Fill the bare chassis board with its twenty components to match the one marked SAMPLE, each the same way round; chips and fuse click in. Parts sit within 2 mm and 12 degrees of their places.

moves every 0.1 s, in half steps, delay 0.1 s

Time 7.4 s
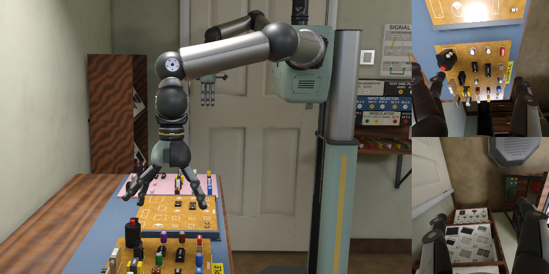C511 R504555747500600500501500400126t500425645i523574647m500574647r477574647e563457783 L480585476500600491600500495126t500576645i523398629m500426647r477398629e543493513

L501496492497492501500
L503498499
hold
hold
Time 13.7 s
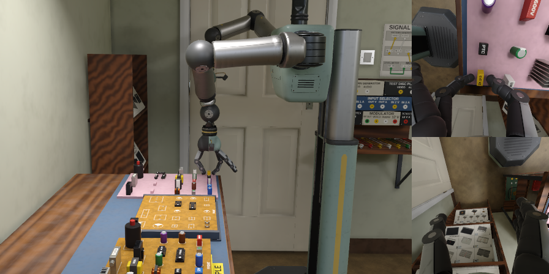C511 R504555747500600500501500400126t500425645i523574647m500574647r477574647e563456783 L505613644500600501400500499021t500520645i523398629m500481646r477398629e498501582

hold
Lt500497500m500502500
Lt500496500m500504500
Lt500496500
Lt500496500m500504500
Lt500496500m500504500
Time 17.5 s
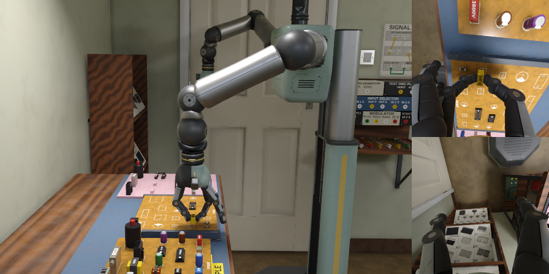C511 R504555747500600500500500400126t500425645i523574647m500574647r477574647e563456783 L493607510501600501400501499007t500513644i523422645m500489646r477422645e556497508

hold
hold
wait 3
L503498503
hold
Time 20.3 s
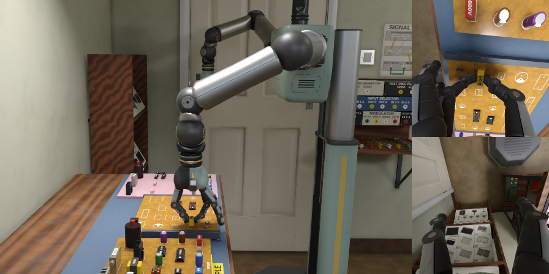C511 R504555747500600500500500400126t500425645i523574647m500574647r477574647e563456783 L491607510501600501400501499007t500513644i523422645m500489646r477422645e555497508

L502494501
hold
hold
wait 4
L503498503
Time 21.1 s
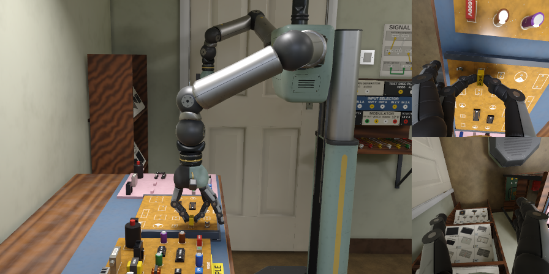C511 R504555747500600500500500400126t500425645i523574647m500574647r477574647e563456783 L491607510501600501400501499007t500513644i523422645m500489646r477422645e555497508

hold
L501500503
hold
L502502501
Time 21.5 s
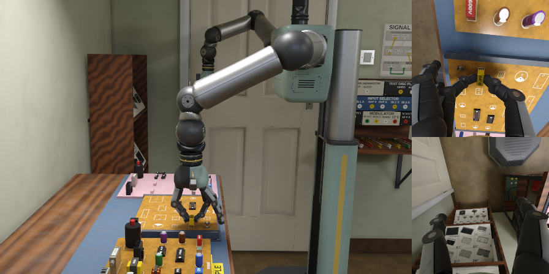C511 R504555747500600500500500400126t500425645i523574647m500574647r477574647e563456783 L491607510501600501400501499007t500513644i523422645m500489646r477422645e555497508

L502504501
hold
L502500501
hold
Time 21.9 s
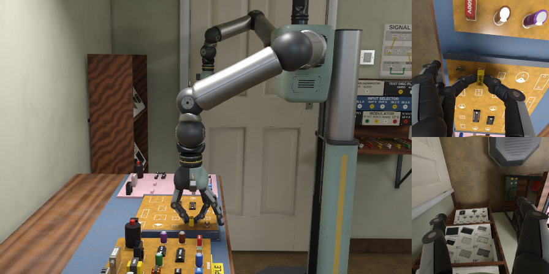C511 R504555747500600500500500400126t500425645i523574647m500574647r477574647e563456783 L491608510501600501400501499007t500513644i523422645m500489646r477422645e555497508

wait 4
L502502501t500496499m500508497
Lt500499500m500501500
L502502501t500501500m500499500
hold
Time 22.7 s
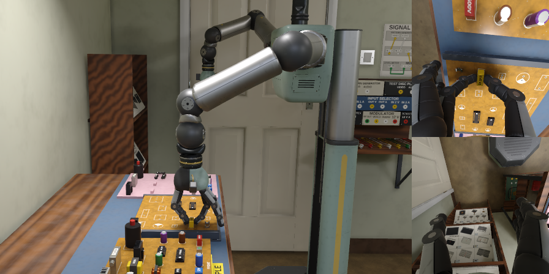C511 R504555747500600500500500400126t500425645i523574647m500574647r477574647e563456783 L491609510501600501400501499009t500514645i523422645m500487646r477422645e554498508

L502498501t500501499m500499499
L502494501t500501500
L502490501t500505500i500498499m500495500r500498499
L502482505t500507500i500488494m500493500r500488494
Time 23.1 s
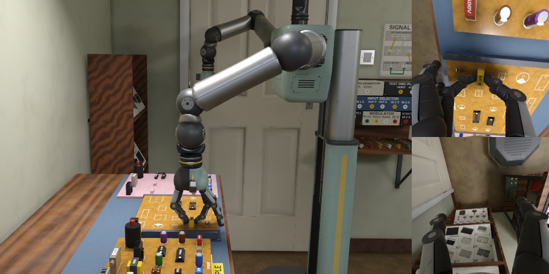C511 R504555747500600500500500400126t500425645i523574647m500574647r477574647e563456783 L491608510501600501400501499013t500516644i523421645m500485646r477421645e555497508

L501468520i500483490m500494501r500483490
L501456539t500504501i500485490r500485490
L500454575i500488491r500488491
L501464607i500492493r500492493
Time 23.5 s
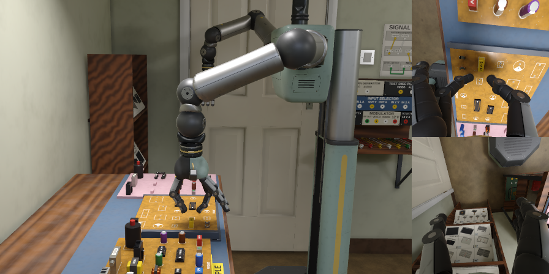C511 R504555747500600500500500400126t500425645i523574647m500574647r477574647e563456783 L492600520501600501400501499024t500522645i523404634m500480647r477404634e557496507

Re496500499 L500478626i500494496r500494496e463488514
L500492632e448490519
L499496636i500498499r500498499e437496526
L501498637500500500500e428496533
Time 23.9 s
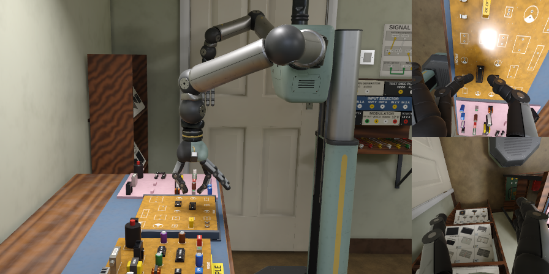C511 R504555747500600500500500400126t500425645i523574647m500574647r477574647e563457783 L491597548501600501400501499025t500522645i523397629m500480647r477397629e547494511

L501498637e420498543
L502498633e417500552
L501498635e413504564
L501498637e410502576
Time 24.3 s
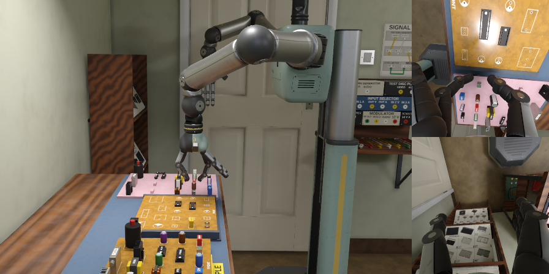C511 R504555747500600500501500400126t500425645i523574647m500574647r477574647e563456783 L491597578501600500400501499025t500522645i523397629m500480647r477397629e528494523

L500500634501500503500e415506586
L499498636e419508594
L500500632e424510602
L502502633e431512611
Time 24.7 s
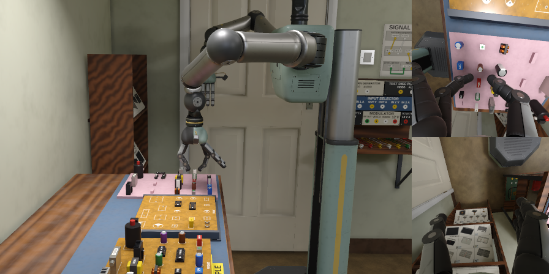C511 R504555747500600500500500400126t500425645i523574647m500574647r477574647e563456783 L491597608500600500400500499025t500522645i523397629m500480647r477397629e510495544

L503512614e447518602
L502524592
L500536558502502501500
L503540527
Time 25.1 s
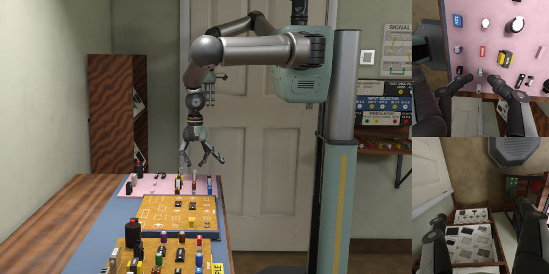C511 R504556748500600500500500400126t500425645i523574647m500574647r477574647e563457783 L491602629500600500400500499025t500522645i523397629m500480647r477397629e501500563

L502530505
L501516498
L501506498
hold
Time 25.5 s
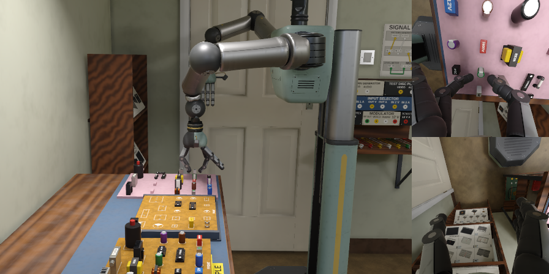C511 R504555747500600500501500400126t500425645i523574647m500574647r477574647e563457783 L491607630500600501400500499025t500522645i523397629m500480647r477397629e501503564

L503498499
hold
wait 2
L503500497
L504500495
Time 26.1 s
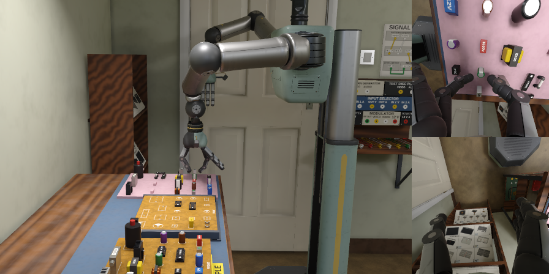C511 R504555747500600500500500400126t500425645i523574647m500574647r477574647e563457783 L491607630500600501400500499025t500522645i523397629m500480647r477397629e501503564

hold
hold
L501498498
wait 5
L501506498
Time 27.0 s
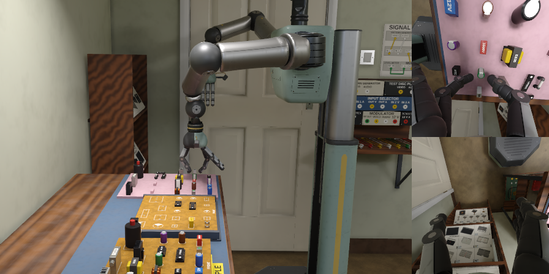C511 R504555747500600500500500400126t500425645i523574647m500574647r477574647e563457783 L491607630500600501400500499025t500522645i523397629m500480647r477397629e501503564

L500512500
L502518501
L501520498
L501516498
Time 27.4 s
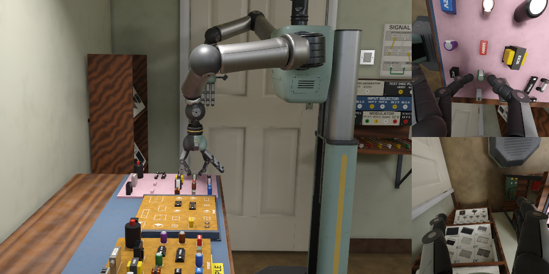C511 R504556747500600500500500400126t500425645i523574647m500574647r477574647e563457783 L491611630500600501400500499025t500522645i523397629m500480647r477397629e501506565

L503510499
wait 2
L501498498
hold
Lt500498500m500502500
Lt500494500m500505500
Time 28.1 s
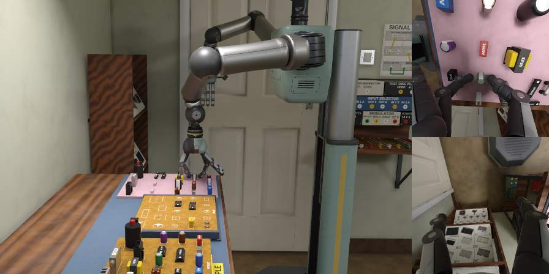C511 R504555747500600500500500400126t500425645i523574647m500574647r477574647e563457783 L491612630500600501400500499025t500522645i523397629m500480647r477397629e501507565

Lm500505500
Lt500494500m500505500
Lt500498499m500502499
Lt500494498i500501501m500508497r500501501
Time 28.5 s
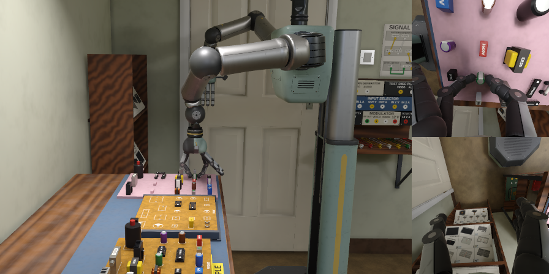C511 R504555747500600500500500400126t500425645i523574647m500574647r477574647e563457783 L491612630500600501400500499014t500517645i523397629m500485647r477397629e501507565

Lt500490496i500504504m500515494r500504504
Li500508507r500508507
hold
L503494499t500491496i500507505m500514494r500507505
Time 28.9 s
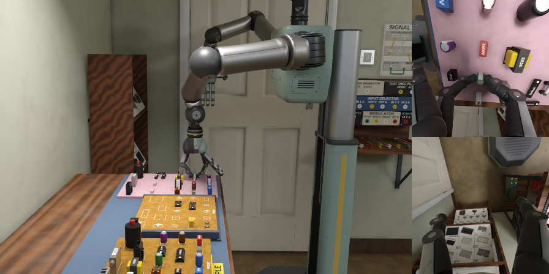C511 R504556747500600500500500400126t500425645i523574647m500574647r477574647e563457783 L491612630500600501400500499011t500515644i523403634m500487646r477403634e501507565

L501486496500498500500i500506505r500506505
L500470487499490502500i500505504r500505504
L501456475500478500500i500506504r500506504
L498454454500458500500i500503502r500503502
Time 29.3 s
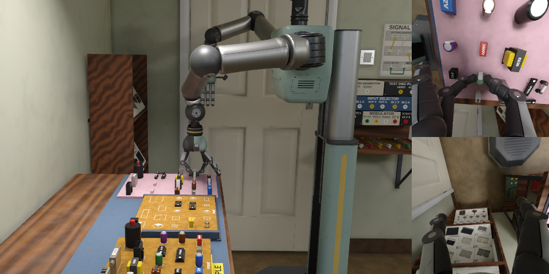C511 R504556747500600500500500400126t500425645i523574647m500574647r477574647e563457783 L491608628499600501400499494010t500515644i523409639m500487646r477409639e502504561

L496460435500438500500e522476440
L496474419500426500500t500490496i500497498m500515494r500497498
L494488412501422498500t500489496m500517493
L495496411501418498500t500488495m500519492
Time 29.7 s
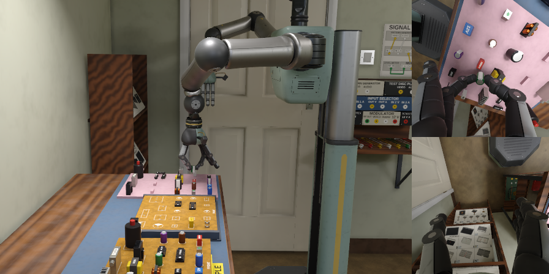C511 R504555747500600500501500400126t500425645i523574647m500574647r477574647e563457783 L490601613499600500414500448010t500515644i523414642m500487646r477414642e509501546

L494500412500416500500
L496500413498416499500
L495498415498418499500e546496445
L493498416500418500500e546498451
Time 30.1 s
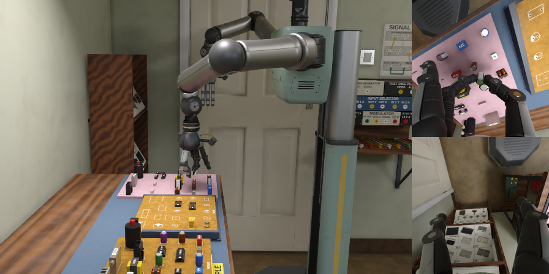C511 R504555747500600500500500400126t500425645i523574647m500574647r477574647e563457783 L488601594500600501463501407010t500515644i523414642m500487646r477414642e520501532

L493500416500416500500e547502453
L493502414500416500500e548504456
L493498416499418502500e547498460
L493498416499418502500e542498467
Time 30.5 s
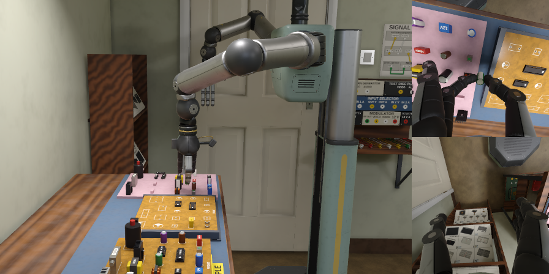C511 R504555747500600500500500400126t500425645i523574647m500574647r477574647e563456783 L486601576500600501525501403010t500515644i523413642m500487646r477413642e531501522

L491498416500416500500
L491498416500418500500
L491500414500416500500
L489500415499418502500
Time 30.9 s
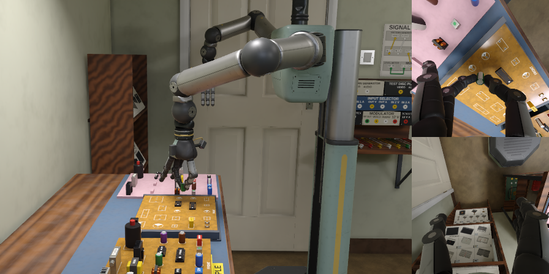C511 R504555747500600500501500400126t500425645i523574647m500574647r477574647e563457783 L483601557499600501578501437010t500515644i523413642m500487646r477413642e540502515

L488500417499420502500
L492506429499430502500
L495512445499446502500e510502495
L496516464499466502500
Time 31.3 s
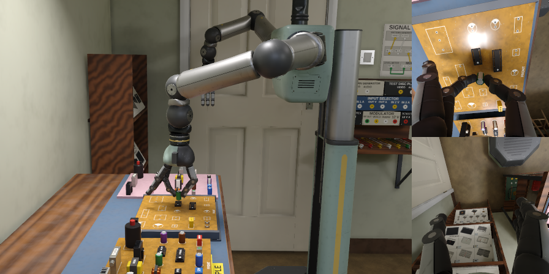C511 R504555747500600500501500400126t500425645i523574647m500574647r477574647e563456783 L481602540498600501599502489010t500515644i523413642m500487646r477413642e545503513

L499518485500484500500
L501514496
L500506500
hold
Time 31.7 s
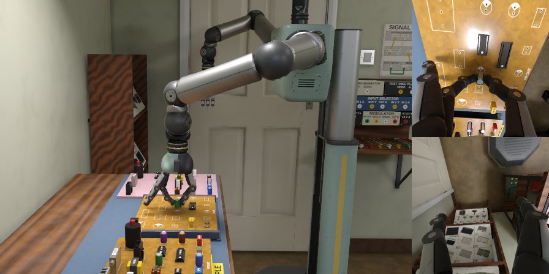C511 R504555747500600500500500400126t500425645i523574647m500574647r477574647e563456783 L480605537499600501600501501010t500515644i523413642m500487646r477413642e544504513

hold
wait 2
L501498503
hold
L501498503
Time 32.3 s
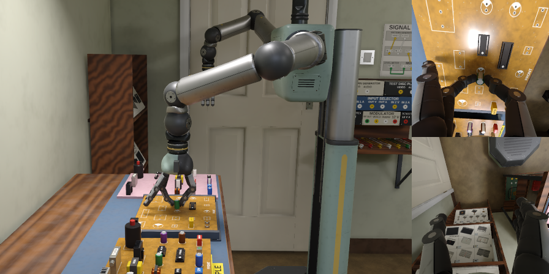C511 R504555747500600500500500400126t500425645i523574647m500574647r477574647e563456783 L480606537498600500600502500010t500515644i523413641m500487646r477413641e544504513

hold
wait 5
L503500503
hold
L503502503
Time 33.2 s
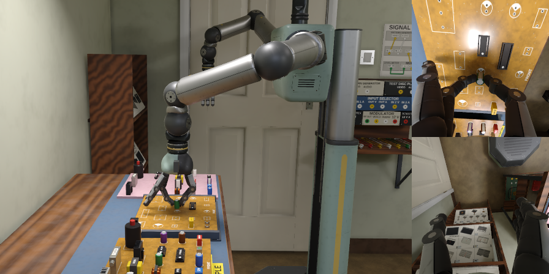C511 R504555747500600500500500400126t500425645i523574647m500574647r477574647e563456783 L480606537498600500600502500010t500515644i523413641m500487646r477413641e544504513

L504504501
L502506501
L502506501
L502504501
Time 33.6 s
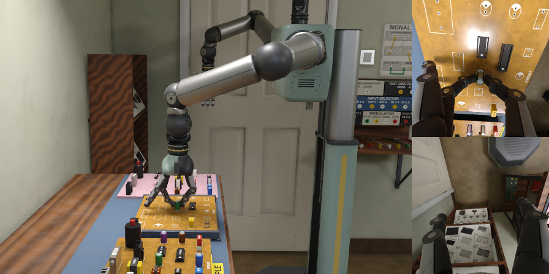C511 R504555747500600500500500400126t500425645i523574647m500574647r477574647e563456783 L480607538498600500600502500010t500515644i523413641m500487646r477413641e544504513

L503502499
hold
L502500501
hold
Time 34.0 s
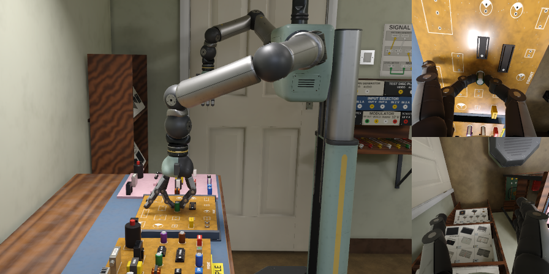C511 R504555747500600500500500400126t500425645i523574647m500574647r477574647e563456783 L480608538498600500600502500010t500515644i523413641m500487646r477413641e544505513

hold
Lt500491497i500499499m500515494r500499499
L503500499t500497499i500499500m500505498r500499500
Lt500501500m500499500
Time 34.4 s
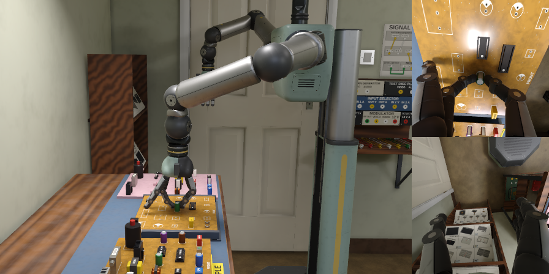C511 R504555747500600500500500400126t500425645i523574647m500574647r477574647e563456783 L480608538498600500600502500010t500515644i523414642m500487646r477414642e544505514

Li500499499r500499499
L502498501t500501500
L502496501t500501500m500500499
L500492500t500503500m500498500
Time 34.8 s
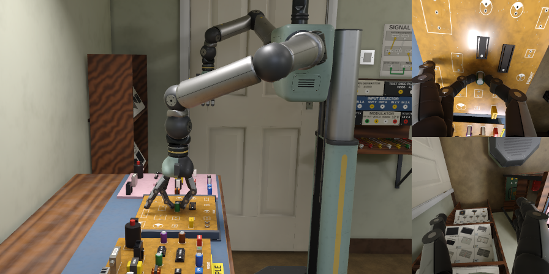C511 R504555747500600500500500400126t500425645i523574647m500574647r477574647e563456783 L480608538498600500600502500014t500517645i523414641m500485646r477414641e544505513

L501482503m500497500
L504464512500508500500i500499499r500499499
L506448525500522500500t500502500i500492495r500492495
L509442550500542500500i500488492m500499500r500488492
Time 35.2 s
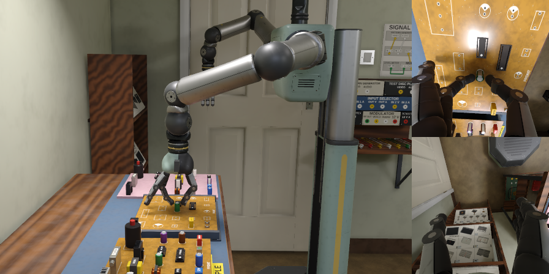C511 R504555747500600500500500400126t500425645i523574647m500574647r477574647e563456783 L480603539498600501600502496019t500519645i523413641m500482646r477413641e545502513

L512448573500560500500i500489492r500489492e478478509
L512466590500574500500t500501500
L512484596501580498500i500496496m500499500r500496496e457486525
L513494597499582497500i500496496r500496496e445482533
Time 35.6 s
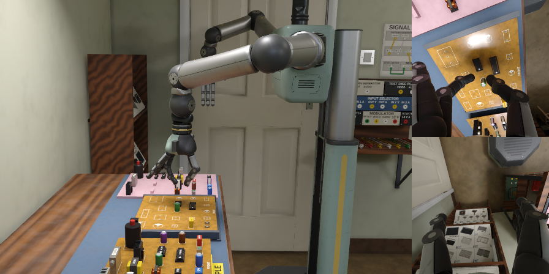C511 R504555747500600500500500400126t500425645i523574647m500574647r477574647e563456783 L483593556498600501586502449021t500520645i523401633m500482646r477401633e539499516

L513498597498584499500e446488538
L513500597500584500500i500497498r500497498e442490541
L512498596501582498500e438478547
L512498596501584498500i500496496r500496496e437480556
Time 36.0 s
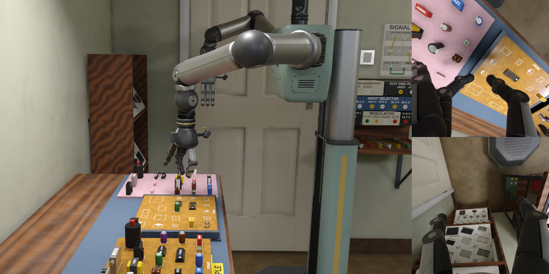C511 R504555747500600500500500400126t500425645i523574647m500574647r477574647e563456783 L485593577499600501539501408022t500521645i523401632m500481646r477401632e526495525

L511498598500584500500e439490563
L510498595500582500500e442496564
L510498595502582501500e446494572
Re496498499 L511498598502584501500
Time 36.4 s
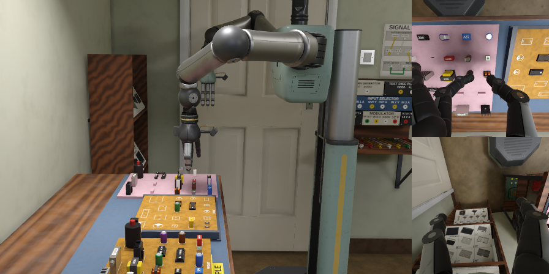C511 R504555747500600500500500400126t500425645i523574647m500574647r477574647e563457783 L487593599500600500475500403022t500521645i523398629m500481646r477398629e513493539

L510498595500582500500
L509498597500582500500
L511502598500582500500
L506500598502582501500
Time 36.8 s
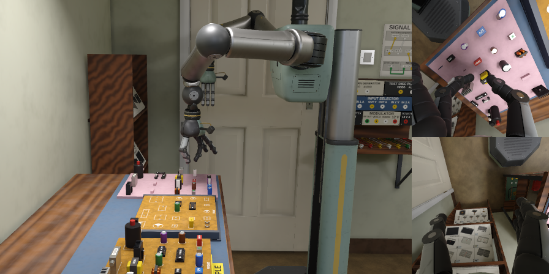C511 R504556747500600500500500400126t500425645i523574647m500574647r477574647e563456783 L490593621500600500422500437022t500521645i523397629m500481646r477397629e503491558

L509504597502580501500
L510522583502570501500
L507538562500554500500
L504550536502532501500e490538543
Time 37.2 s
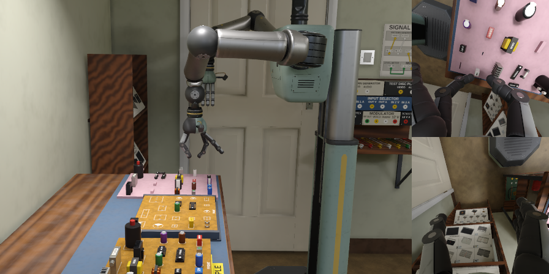C511 R504556748500600500500500400126t500425645i523574647m500574647r477574647e563456783 L491597640500600500401500488022t500521645i523397629m500481646r477397629e498493577

L503552514502514501500e498546518
L504538501e500534506
L501518498e500516506
L501506498e500506506
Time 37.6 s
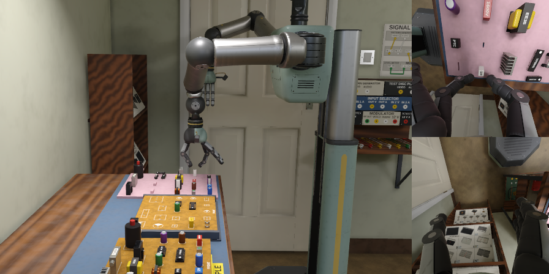C511 R504556747500600500501500400126t500425645i523574647m500574647r477574647e563456783 L491606644500600501400500499022t500521645i523397629m500481646r477397629e498500579

hold
hold
hold
hold
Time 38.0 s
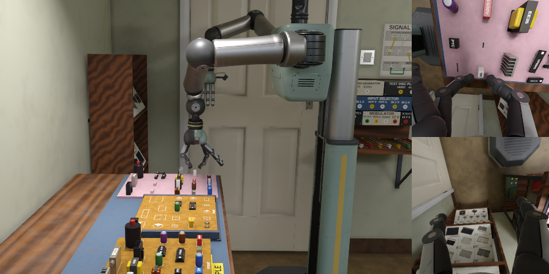C511 R504556747500600500500500400126t500425645i523574647m500574647r477574647e563456783 L491607644500600501400500499022t500521645i523397629m500481646r477397629e498500579

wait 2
L503498497
hold
L501498496
hold
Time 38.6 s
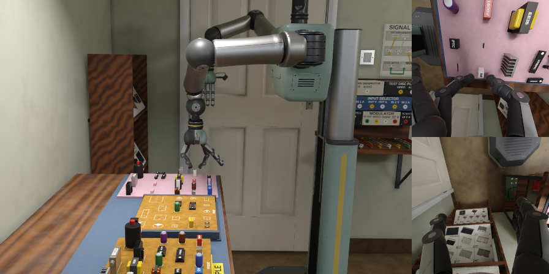C511 R504555747500600500500500400126t500425645i523574647m500574647r477574647e563456783 L491607644500600501400500499022t500521645i523397629m500481646r477397629e498500579

hold
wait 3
L500504500499502502500
L500512500
L502518501
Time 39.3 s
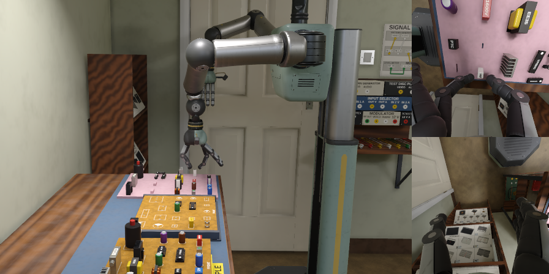C511 R504555747500600500500500400126t500425645i523574647m500574647r477574647e563456783 L491608644499600500400499499022t500521645i523397629m500481646r477397629e498501580

L502522501
L503518499
L503510499
L501502498
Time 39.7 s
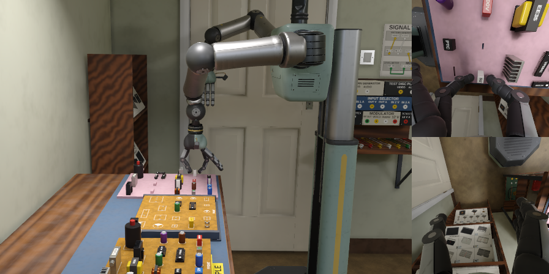C511 R504556747500600500500500400126t500425645i523574647m500574647r477574647e563456783 L491612644499600500400499499022t500521645i523397629m500481646r477397629e498503580

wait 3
Lt500497500m500502500
Lt500496500m500504500
Lt500496500
Lt500496500m500504500
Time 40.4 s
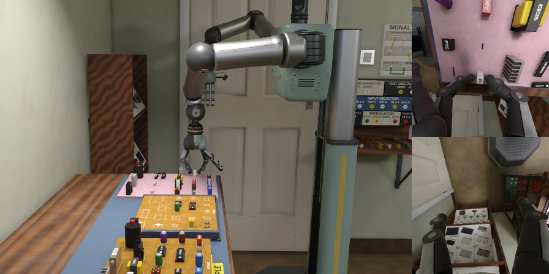C511 R504555747500600500500500400126t500425645i523574647m500574647r477574647e563456783 L491612644499600500400499499016t500518645i523397629m500484646r477397629e498503580

Lt500496500m500504500
Lt500496500m500504500
Lt500499500m500501500
Lt500496498i500502502m500507497r500502502
